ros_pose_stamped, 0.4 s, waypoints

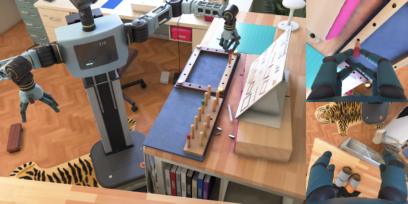R 401 -300 1218, 0 0 -100, 0 100 0, 112, tips 19 -66 131, 19 66 131, -19 66 131, -19 -66 131. L 159 711 1060, 0 5 -100, 4 -100 -5, 9, tips 19 12 130, 19 -14 131, -19 -5 128, -19 5 127. Base. Camera 1396 -96 2049, -70 19 -69, 34 94 -9
right_pose: {position: {x: 0.4009, y: -0.2998, z: 1.2179}, orientation: {x: 0.000, y: -1.000, z: 0.001, w: 0.001}}
right_gripper: {position: 0.1117}
right_thumb: {thumb_x: 0.0186, thumb_y: -0.0659, thumb_z: 0.1311}
right_index: {index_x: 0.0186, index_y: 0.0658, index_z: 0.1312}
right_middle: {middle_x: -0.0186, middle_y: 0.0657, middle_z: 0.1312}
right_ring: {ring_x: -0.0186, ring_y: -0.0657, ring_z: 0.1312}
left_pose: {position: {x: 0.1594, y: 0.7112, z: 1.0603}, orientation: {x: -1.000, y: -0.021, z: -0.002, w: 0.023}}
left_gripper: {position: 0.0093}
left_thumb: {thumb_x: 0.0191, thumb_y: 0.0117, thumb_z: 0.1301}
left_index: {index_x: 0.0186, index_y: -0.0138, index_z: 0.1311}
left_middle: {middle_x: -0.0186, middle_y: -0.0047, middle_z: 0.1275}
left_ring: {ring_x: -0.0186, ring_y: 0.0052, ring_z: 0.1274}
base: {forward: 0.0000, left: 0.0000, turn_left: 0.000}

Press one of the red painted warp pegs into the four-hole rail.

right_pose: {position: {x: 0.4011, y: -0.2996, z: 1.2179}, orientation: {x: 0.000, y: -1.000, z: 0.001, w: 0.001}}
right_thumb: {thumb_x: 0.0186, thumb_y: -0.0658, thumb_z: 0.1312}
right_index: {index_x: 0.0186, index_y: 0.0657, index_z: 0.1312}
left_pose: {position: {x: 0.1649, y: 0.7109, z: 1.0511}, orientation: {x: -1.000, y: -0.021, z: -0.002, w: 0.023}}
left_gripper: {position: 0.0000}
left_thumb: {thumb_x: 0.0181, thumb_y: -0.0093, thumb_z: 0.1191}
left_index: {index_x: 0.0176, index_y: 0.0221, index_z: 0.1071}
left_middle: {middle_x: -0.0186, middle_y: 0.0193, middle_z: 0.1106}
left_ring: {ring_x: -0.0186, ring_y: -0.0187, ring_z: 0.1114}
base: {forward: -0.0001, left: 0.0001, turn_left: 0.000}
